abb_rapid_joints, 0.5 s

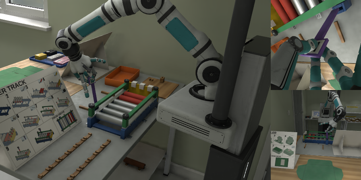R joints -22 41 84 -25 76 17, 601 112 201, -12 -50 -86, 95 20 -26, 1, tips 0 -8 146, 111 -36 131, 5 7 147, -6 7 147, -111 -36 130. Torso joints 692. Base. Camera -289 1046 756, 51 -75 -42, -81 -58 7
MoveAbsJ [-22.5,41.4,83.6,-25.3,75.9,17.5], vmax, fine, tool0;
g_MoveTo 1.4;
Set_thumb [0.0,-8.1,145.7];
Set_index [110.5,-35.9,131.4];
Set_middle [4.8,7.2,146.8];
Set_ring [-6.0,7.1,147.2];
Set_little [-111.0,-36.4,129.6];
Set_torso [691.8];
Set_base [0.0,0.0,0.0];

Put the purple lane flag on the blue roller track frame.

MoveAbsJ [-22.3,40.1,86.1,-25.3,72.6,17.5], vmax, fine, tool0;
g_MoveTo 25.4;
Set_thumb [0.0,21.4,121.4];
Set_index [111.7,-36.3,130.6];
Set_middle [-12.3,-17.2,124.1];
Set_ring [11.0,-15.9,125.2];
Set_little [-110.7,-36.1,129.9];
Set_base [-0.2,0.2,0.0];
